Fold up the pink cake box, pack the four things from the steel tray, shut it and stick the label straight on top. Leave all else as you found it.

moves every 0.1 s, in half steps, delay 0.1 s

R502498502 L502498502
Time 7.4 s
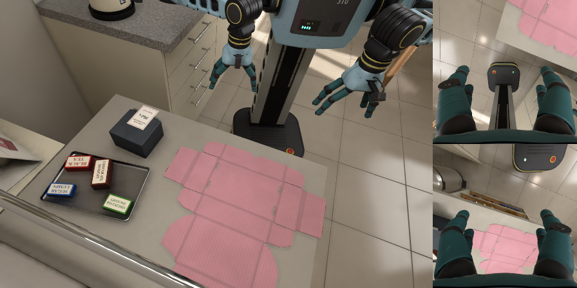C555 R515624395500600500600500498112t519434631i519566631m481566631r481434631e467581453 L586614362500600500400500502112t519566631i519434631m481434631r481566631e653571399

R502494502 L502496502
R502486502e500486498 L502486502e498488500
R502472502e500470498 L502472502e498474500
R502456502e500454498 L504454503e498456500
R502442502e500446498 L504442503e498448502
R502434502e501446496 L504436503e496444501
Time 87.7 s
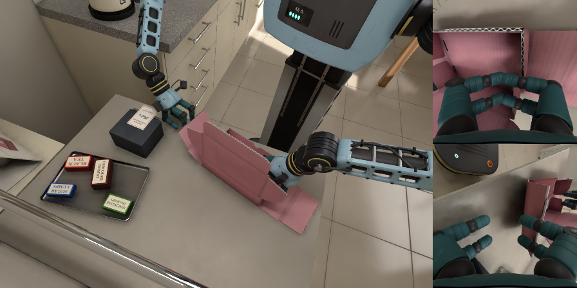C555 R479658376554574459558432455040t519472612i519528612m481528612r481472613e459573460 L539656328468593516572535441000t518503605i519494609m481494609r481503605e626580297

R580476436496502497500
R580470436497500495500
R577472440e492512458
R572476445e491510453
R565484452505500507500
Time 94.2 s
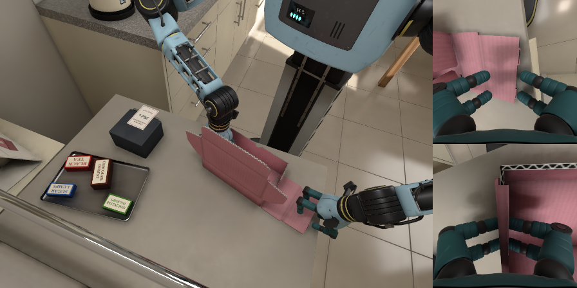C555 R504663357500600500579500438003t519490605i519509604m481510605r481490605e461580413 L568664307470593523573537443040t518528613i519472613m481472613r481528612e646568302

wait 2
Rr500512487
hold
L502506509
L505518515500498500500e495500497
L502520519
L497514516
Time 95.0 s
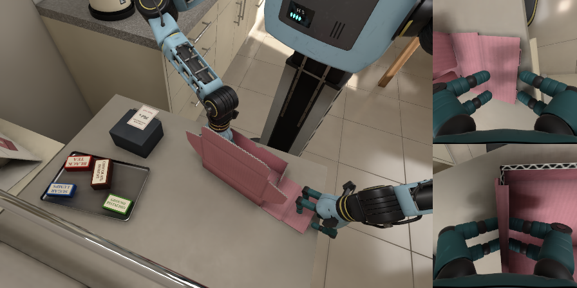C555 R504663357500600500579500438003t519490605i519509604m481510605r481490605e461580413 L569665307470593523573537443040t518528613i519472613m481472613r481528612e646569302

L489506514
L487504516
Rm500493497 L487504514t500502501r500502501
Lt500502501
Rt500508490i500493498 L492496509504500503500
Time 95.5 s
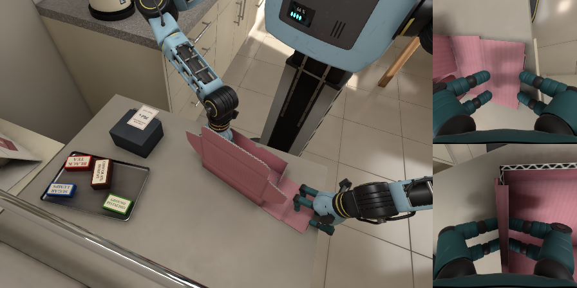C555 R504663357500600500579500438003t519489605i519509604m481510605r481490605e461580413 L568666309471593522574537444039t518527612i519472613m481472613r481527612e645569301

L492484509505500505500
L492468509510500512500
L492452509515500519500t500501501
L488436510521500527500
L485426513524500531500
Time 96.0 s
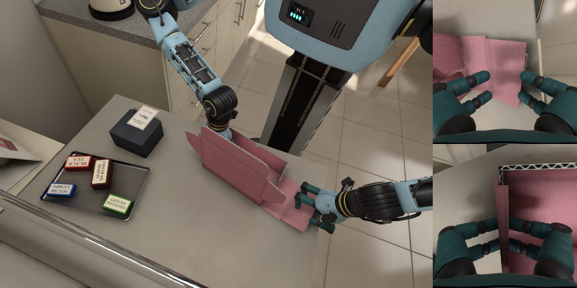C555 R503664357500600500579500438003t519489605i519509604m481510605r481490605e461580414 L567662310466590526572543445041t519529613i519472613m481472613r481529613e647567302

L474418519524500533500t500499499i500502499m500502499r500498499
L464414528522500533500t500496498i500506498m500506498r500494498
L449416539519500526500t500493497i500509496m500509496r500490496
L437422551515500519500i500508497r500491497
L423434560t500497498i500504498m500503498r500494497
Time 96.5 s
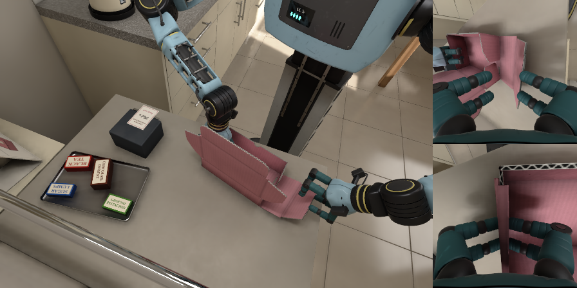C555 R503663357500600500579500438003t519490605i519509604m481510605r481490605e461580414 L561645314448576539561565454034t519526612i519476611m481476611r481526612e653561305

L413450568504500503500t500496496i500504497m500504497r500494496
L408470572498500498500t500496498i500503499m500503499r500497498
L410492572495500493500t500504501i500493502m500493502r500507502
L415512567493500493500t500508504i500490504m500490504r500512505e413550465
L424526563495500495500i500491504m500491504r500513506e412548470
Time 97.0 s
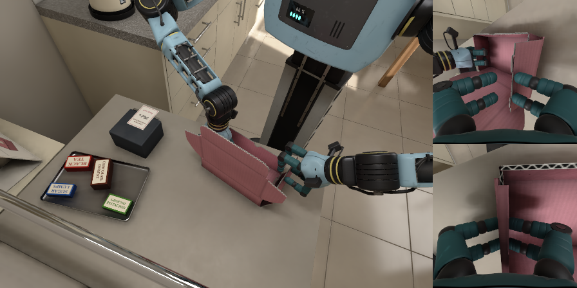C555 R503663357500600500579500438003t519490605i519509604m481510605r481490605e461580414 L544636327447574541559567455023t519521609i519481608m481481608r481520608e644567300

L463518531r500510504
L514496493t500501501r500507503
L560480457
L581476439502500502500
Rt500508489i500493499m500493498 L588484434503500505500
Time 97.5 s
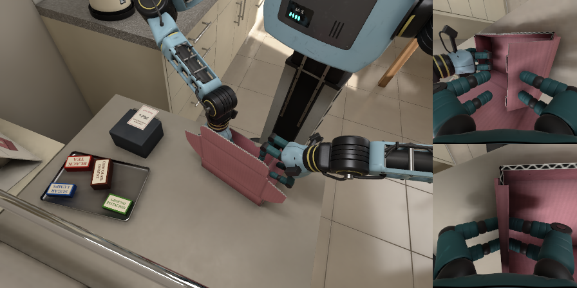C555 R503664357500600500579500438003t519490605i519509604m481510605r481490605e461580414 L539637331449577539561564454039t519528612i519473612m481472612r481530614e638570298

L591492430505500507500r500501499
L592504428505500507500r500498498
L594514429505500505500
L589528432502500500500r500498499
L584542435498500498500
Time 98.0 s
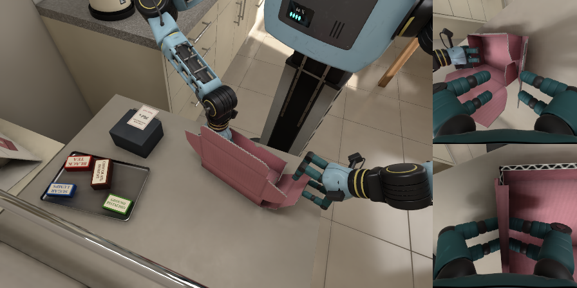C555 R503663357500600500579500438003t519490605i519509604m481510605r481490605e461580414 L558636317446573541558568456040t519528612i519472612m481472612r481529613e654559306

L562538453
L536524472
hold
hold
hold
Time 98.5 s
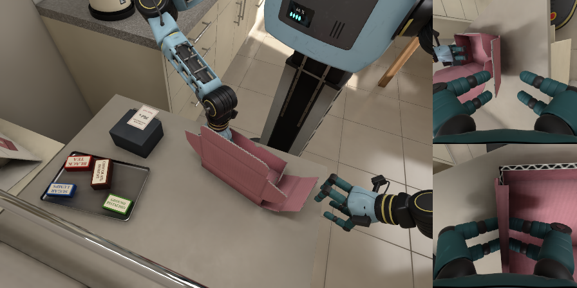C555 R503663357500600500579500438003t519490605i519509604m481510605r481490605e461580414 L570643308446574541559567455040t519528612i519472612m481472612r481528613e657557308

L506506501
L513518498
L510550500500498500500
L499578506
L473578525
L449556543500500500500
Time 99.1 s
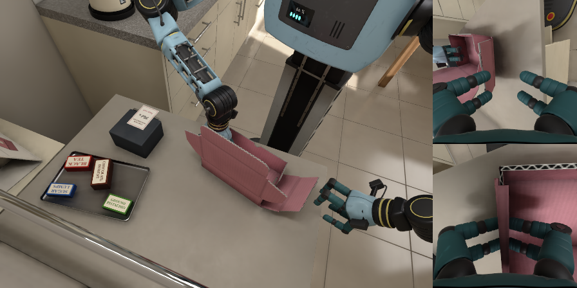C555 R503663357500600500579500438003t519490605i519509605m481510605r481490605e461580414 L571649308446574540559568456040t519528612i519472612m481472612r481528613e655560307

L427522559502500502500
L416498565503500505500e460530478
L415484567503500507500i500499500
L418480563
Rt500508488m500493498r500512488 L427482559500500500500
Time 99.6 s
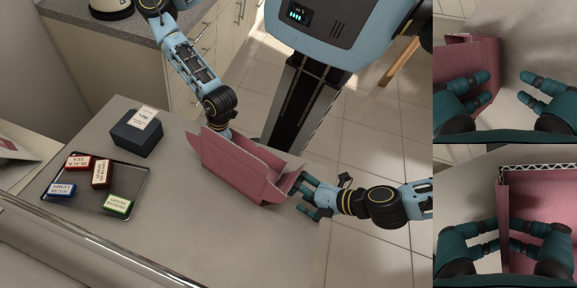C555 R503663357500600500579500438003t519490605i519509605m481510605r481490605e461579414 L557655318444572542558570457040t519528612i519472612m481472612r481528613e647568302

L435484552495500493500
L447490542485500481500
L459498535476500469500
L473508523468500457500i500497502m500496502
L484516511461500449500
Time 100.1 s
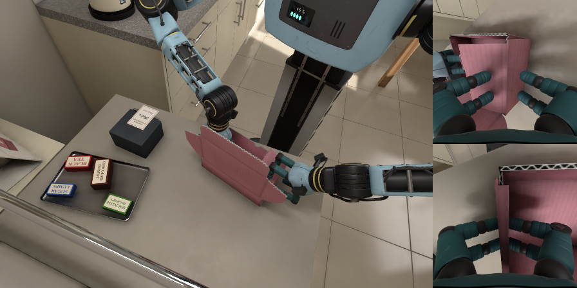C555 R503663357500600500579500438003t519489605i519509605m481510605r481490605e461579414 L544653329450578538562562453039t519528612i519473611m481475611r481528613e636572297

L493522505459500447500m500496503
L496528501458498447500m500497502e385522483
L498536500456498444500i500500499
L500540498458500447500
L500532498469500461500r500500499
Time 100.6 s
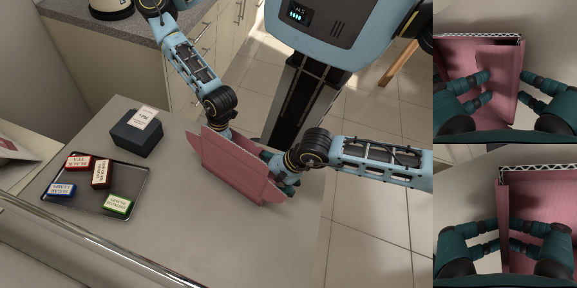C555 R503663357500600500579500438004t519489605i519509605m481510606r481490605e461580414 L542658330483598513578522442040t519528612i519472613m481472612r481528613e616576293

L502518500484500478500m500498501
Li500499501
hold
L502502500
Lt500497499i500505499m500504499r500495498
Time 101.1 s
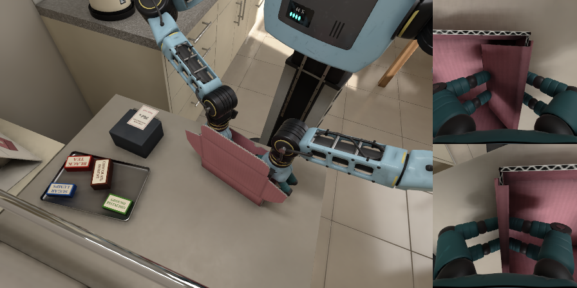C555 R503663357500600500579500438004t519489605i519509605m481510606r481490605e461580414 L542661329499600500580500440040t519528613i519472612m481471613r481528612e604579294

L507502497t500490495i500515492m500515493r500485493
L511504494t500484491i500523485m500524486r500477486
L514506493t500483490i500522485m500523485r500476484
L511504494t500484488i500517488m500517486r500477481
L511504494t500487492i500512495m500511493r500481486
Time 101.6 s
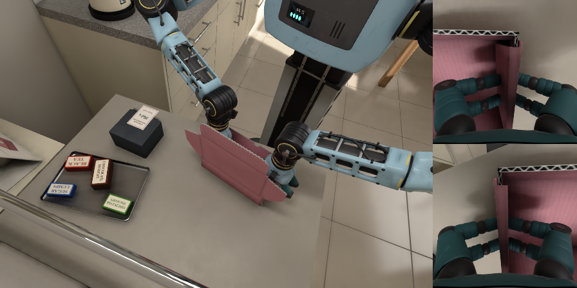C555 R503663357500600500579500438003t519489605i519509605m481510605r481490605e461580414 L544662328499600500580500441011t519517607i519490602m481489604r481516606e606578294

Rt500509487 L511502494i500509497m500508496
Lt500489492i500509498m500507498r500484489
L507502497t500490493m500508497
L504504499i500510495m500509496
L504506499i500511494r500485487
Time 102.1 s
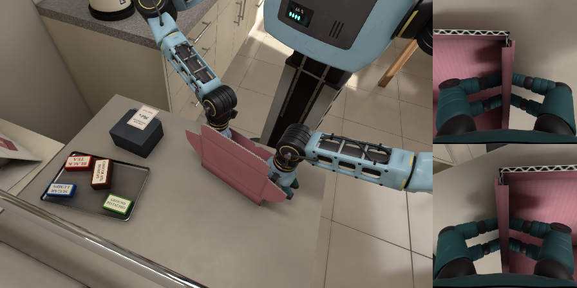C555 R503663357500600500579500438003t519490605i519509605m481510606r481490605e461580414 L545663327500600500580500441003t519511606i519492604m481491604r481511606e608578294

L504506501r500485486
L504510501t500491492
hold
hold
hold
R490508490500502500500 L489508484500504500500
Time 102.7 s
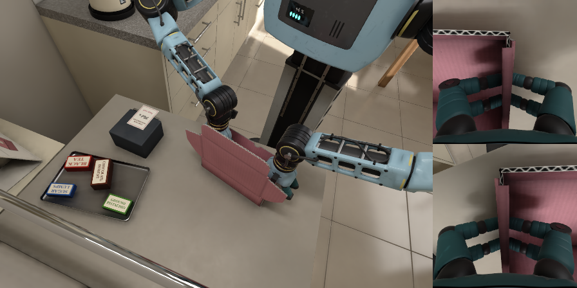C555 R503663357500600500579500438003t519490605i519509605m481510606r481490605e461580413 L545663327500600500581500441003t519511606i519492603m481492604r481511606e608579294

R478508479500506500500 L474508468500508500500t500491492i500510496m500508497r500485486
R466508467500508500500 L458508453500510500500
R460508464502508500500 L451508450502510500500
R458508463502508500500 L451508450502510500500r500485485
R460508466500508502500 L454508452500508500500
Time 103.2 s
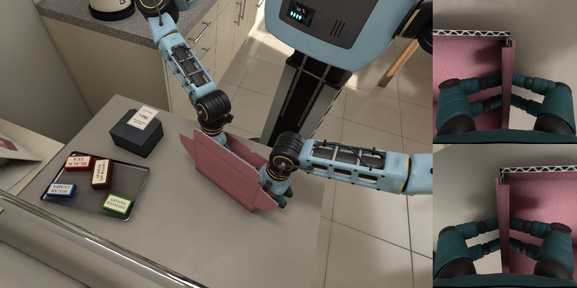C555 R499663352501600500576500435003t519490605i519509605m481510606r481490605e461579412 L539663320500600500578500437003t519511606i519492603m481491604r481511606e605578294

R472508476500506502500 L468508467500506500500
R484508487m500494498r500511489
hold
L498508498
hold
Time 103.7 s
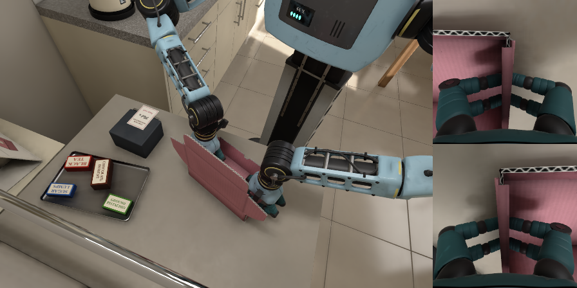C555 R495663348500600500574500433003t519490605i519509605m481510606r481490605e462579411 L534663315499600500576500435003t519511606i519492603m481491604r481510606e601578294

Lt500491491i500510496m500508498r500484484 B500499501
B502495509
B507487525
L498508500500502498500 B512477543
B517470558
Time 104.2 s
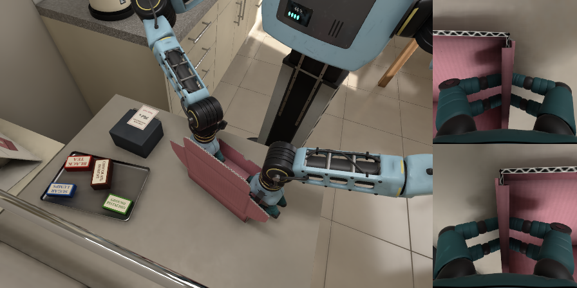C555 R494663346500600500577500436003t519490605i519509605m481510606r481490605e459579408 L535663314499600500579501438003t519511606i519492604m481491605r481510606e602578295

B520465567
B521464570
B520465567
B517469559
B513476546
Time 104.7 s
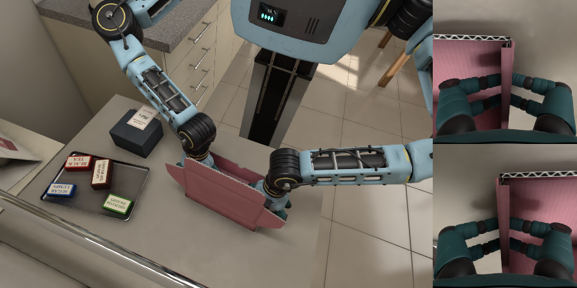C555 R490663331500600499589499455003t519490605i519509605m481510606r481490605e443579385 L537663310500600500591500458003t519511606i519492604m481491605r481510606e608578307

B508485529
Li500510496r500484483
hold
L506508499
hold
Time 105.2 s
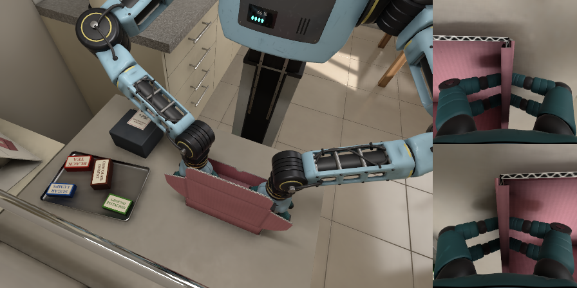C555 R490663327500600499592500462003t519490605i519509605m481510606r481490605e438579375 L539663309500600500593500464003t519511606i519492604m481491605r481510606e609578312

hold
R500500500500500500500t500508488m500494498r500510491 L500500500500500500500t500492492i500509496m500507498r500486484
Rt500504495i500497499m500497499r500505496 Lt500496497i500504499m500503500r500493494
Rt500499500i500501500m500501500r500499500 Lt500501500i500499500m500499500r500501500
Rt500497500i500502500m500503500r500498500 Lt500502500i500497500m500498500r500502500
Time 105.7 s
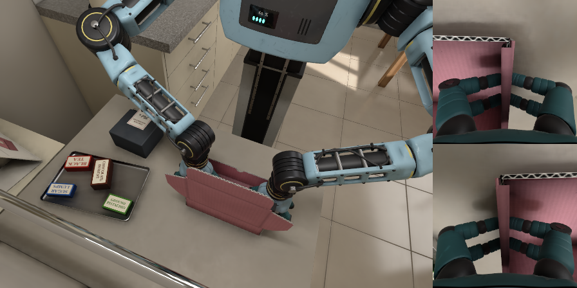C555 R490663327501600499592499462004t519489605i519510606m481510606r481490605e438579375 L539663308499600500594500465004t519511606i519491604m481491606r481511606e609578312

Rt500496500i500504500m500504500r500496500 Lt500504500i500496500m500496500r500504500
Rt500494501i500508501m500507501r500494501 Lt500506500i500492502m500492501r500506500
Rt500494502i500510503m500507502r500492503 Lt500507502i500491504m500490503r500508502
Rt500496502i500507503r500494503 Lt500504502m500493503r500505503
Ri500503502m500503502r500497502 Lr500503502
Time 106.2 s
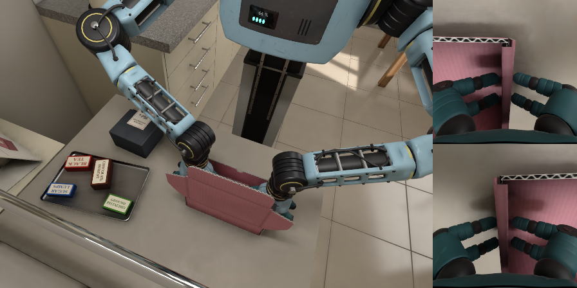C555 R490664326500600500592499462021t519481607i519518607m481518607r481482607e438579375 L539663308500600500593500464020t519519607i519483607m481482607r481518607e609578312

R500496502r500499501 L502496502m500499501
R500492502m500501501 L502492502i500499501
R500474502 L500474500
R502454502 L500454500
R502438502 L500436502
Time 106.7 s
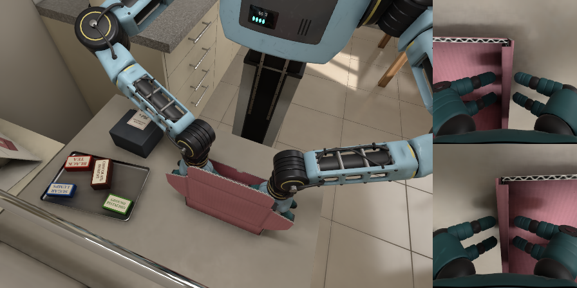C555 R490661327500600500592500462023t519480609i519520608m481520609r481480609e438579375 L539661308500600500593500464024t519520609i519480609m481480609r481520609e610577312

R500432502 L501430504
R500446502 L502446502
L500470502
hold
hold
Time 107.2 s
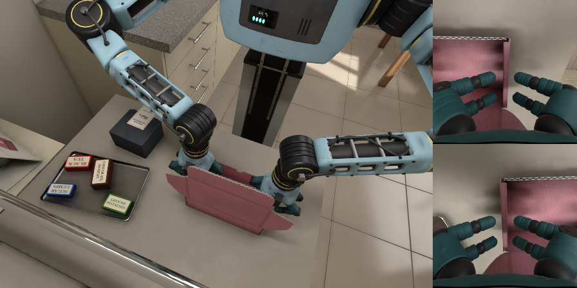C555 R490650327500600499592499462023t519480609i519520609m481520609r481480609e435574376 L539650308499600500593500464024t519520609i519480609m481480609r481520609e612573311

hold
L502498502
hold
R502500500t500504500i500496500m500495500r500505500 Lt500496500i500505500m500505500r500495500
R504500499 L496500501
R509500496500498500500t500504500i500496500m500495500 L492502500t500496500i500505500
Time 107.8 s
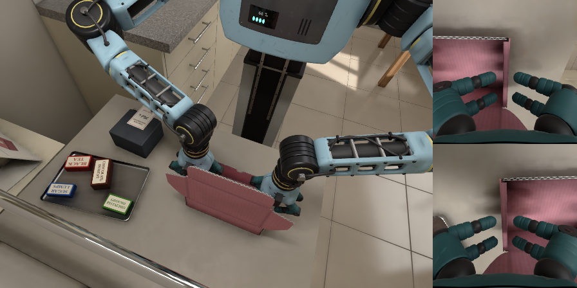C555 R490650326500600500592500462020t519482609i519518609m481518609r481482609e435574375 L539650308500600500593500464020t519518609i519482609m481482609r481518609e612572311

R511500496t500504500i500496500m500495500r500505500 L488502500500502500500t500496500i500505500m500505500r500495500
R511502496t500504500i500496500m500495500r500505500 L488502500t500496500i500505500m500505500r500495500
R511504498500498500500t500504500i500496500m500495500 L488504500t500496500i500505500
R507508497t500504500i500496500m500495500r500505500 L492506500t500496500i500505500m500505500r500495500
R504510499t500504500i500496500m500495500r500505500 L496510501t500496500i500505500m500505500r500495500
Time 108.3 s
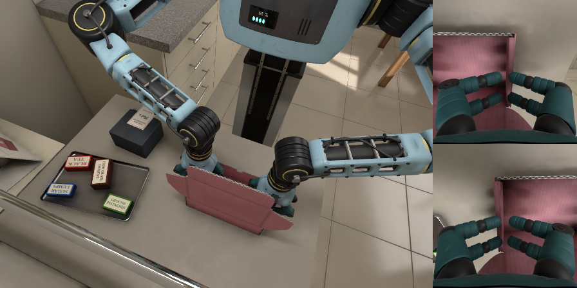C555 R492651325500600500593500463008t519488609i519512608m481511609r481489609e436574374 L536651308500600500593500463007t519512609i519489609m481489609r481511609e610573310

R502512500t500504500i500496500m500495500 L498512502t500496500i500505500
R502514502t500504500i500496500m500496500r500505500 L500514502t500496500i500505500m500505500r500495500
R502516502t500504500i500496500m500497500 L500516502t500496500
R500518502i500496501 L502518502t500498499i500503498m500503498r500497498
R500522502t500503498i500495497m500493495r500505497 L502522502t500494495i500511491m500510491r500490492
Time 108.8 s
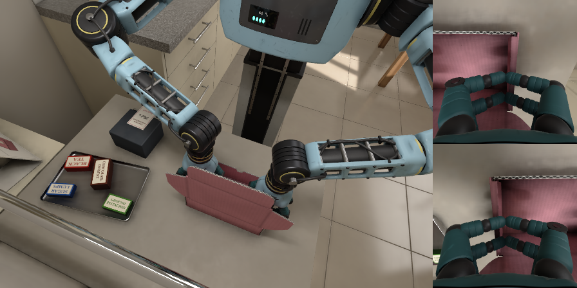C555 R493653325500600500593500463000t519494608i519508609m481507610r481495608e437576373 L536653308500600500593500463000t519507608i519494610m481493609r481506609e609574311

R498526502t500507495i500487490m500485488r500512491 L502528502t500490491i500517484m500517484r500484486
R498528502t500510491i500482481m500479479r500517484 L500528502t500489491i500519481m500519481r500483484
R498526502i500482482r500516486 Lt500490494i500518483m500518483r500484487
R498516502t500509494r500515488 L499516504
R498494502i500483484 L499494504
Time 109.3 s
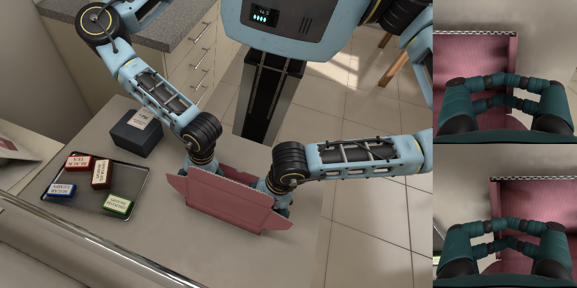C555 R493655325500600499593500463000t519497604i519506607m481505609r481497604e438577373 L536655308499600499593500463000t519505604i519496607m481495607r481504605e608575311

R498470502e490482500 L499472504e503482495
R498448502e488472500 L500450502t500490494
R499438504500500500500r500516487 L499438504500500500500t500490492r500484486
R501454506 L501454506i500518482
Ri500483483 L502476502
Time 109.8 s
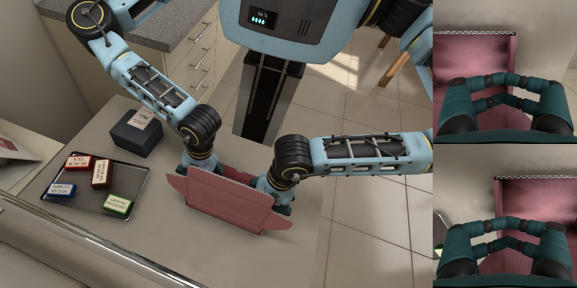C555 R492647325500600500593500463000t519497605i519506608m481505610r481497606e436573373 L536647308500600500593500463000t519505606i519496609m481495608r481504606e610572310

Lt500490492
R500500500
hold
Rt500507495i500485486m500483483r500513489 Lt500492493i500515484m500516485r500487488
Rt500504497i500490490m500487487r500509493 L501500504t500495496i500511489m500511489r500491492
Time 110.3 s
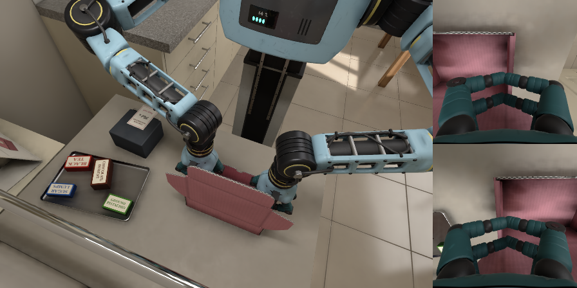C555 R492646325500600500593500463000t519497605i519506608m481505610r481497606e436572373 L536646308500600500593500463000t519505606i519496608m481495608r481504606e610570310

R502498502t500501499i500494494m500492491r500504496 L504500503t500498498i500506493m500507494r500495496
Rt500498501i500499498m500497496r500500499 Lt500502500i500501497m500502497r500500499
Rt500496502i500502500m500500498r500497501 Lt500503501i500498499m500499499r500503501
Ri500502500 Lt500503502
Rr500498501 Lt500502501m500499499
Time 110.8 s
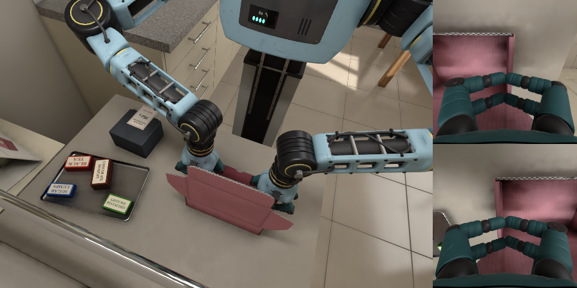C555 R492646325500600500593500463000t519493607i519508608m481507610r481494606e436572373 L536646308500600500593500463000t519508607i519494608m481493608r481506607e610570310

Rt500503498i500495495m500494494r500503497 Lt500498499i500505496m500505496r500496497
Rt500507494i500489490m500489489r500510492 Lt500492493i500512489m500512489r500489490
Rt500503500i500494498m500492496r500507498 Lt500488490i500517484m500516484r500484484
Rt500488517i500509517m500509516r500490517 Lt500490491i500514486r500486485
Rt500463527i500538528m500539527r500460528 Lt500492492i500513487m500513486r500487487
Rt500444521i500558522m500555522r500445523 Lt500493493i500512488m500512487r500489488
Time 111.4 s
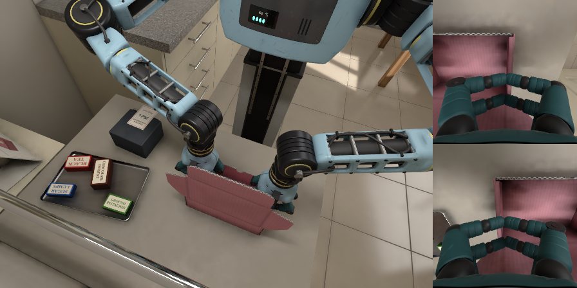C555 R492646325500600500593500463000t519492611i519507610m481506611r481494609e436572373 L536646308500600500593500463000t519506605i519497605m481495605r481505605e610570310

Rt500451508m500552510r500448511 Li500511487m500511487
Ri500530500r500468500 Lt500494493i500510488r500490488
Ri500515497m500517496r500483497 Lt500495493i500509488m500510488r500491488
Rr500493498 Lt500495494m500509489
Ri500504499m500503499r500497499 Lt500496494i500508490r500492490
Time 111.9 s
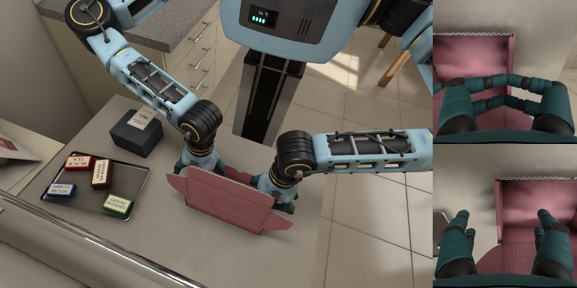C555 R492646325500600500593500463112t519433631i519563632m481565633r481435632e436572373 L536646308500600500593500463000t519507604i519497603m481495604r481505603e610570310

Rt500501500 Lt500501501i500501499m500502498r500498499
Rr500501500 Lt500514517i500489518m500488519r500513519
Rm500499500 Lt500535528i500457531m500459532r500541532
Lt500554524i500437526m500438525r500562526
Ri500499500r500501500 Lt500547510m500448512r500552513
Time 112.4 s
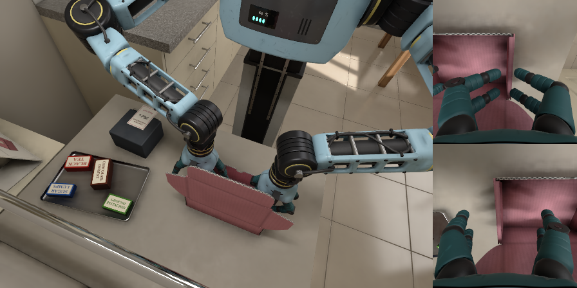C555 R492646325500600500593500463112t519434631i519567631m481567632r481433631e436572373 L536646308500600500593500463037t519530628i519477627m481475628r481526627e610570310

Lt500527499i500469499m500470499r500530499
Lt500510497i500487496m500487496r500513496
Rm500499500 Lm500495498r500505498
R499500504t500502500i500498500m500497500r500502500 L502498502t500499500i500500499m500500499r500500499
R476494528500506500500t500512500i500488500m500488500r500512500 L512478502509486504500t500487500i500512499m500513500r500487500
